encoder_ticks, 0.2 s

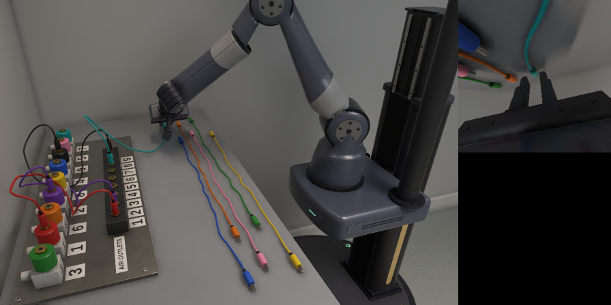R joints 21 40 89 -66 51 -68, 488 -331 28, 1 -77 -64, 100 2 0, 21. Torso joints 354. Base. Camera 625 751 498, -27 -84 -48, -95 31 0
2283,2504,3060,1300,2632,1277,21,354,0,0,2048

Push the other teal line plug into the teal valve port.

2298,2521,3054,1284,2616,1285,21,354,0,0,2048
